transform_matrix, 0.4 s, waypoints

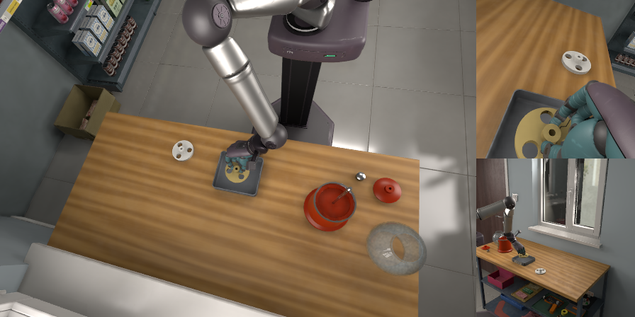R 488 -157 80, 32 -5 -94, -18 -98 -1, 9, tips 15 30 124, 16 63 125, 6 44 65, -10 42 58, -21 41 53. Base. Camera 735 27 939, -31 -20 -93, -23 96 -14
matrix: 0.928 -0.182 0.325 0.488 -0.174 -0.983 -0.054 -0.157 0.329 -0.006 -0.944 0.080; gripper: 0.009; thumb: 0.015 0.030 0.124; index: 0.016 0.063 0.125; middle: 0.006 0.044 0.065; ring: -0.010 0.042 0.058; little: -0.021 0.041 0.053
base: 0.000 0.000 0.000

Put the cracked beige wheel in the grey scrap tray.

matrix: 0.928 -0.181 0.325 0.487 -0.174 -0.983 -0.053 -0.157 0.329 -0.007 -0.944 0.048; gripper: 0.000; thumb: 0.015 0.034 0.123; index: 0.016 0.059 0.124
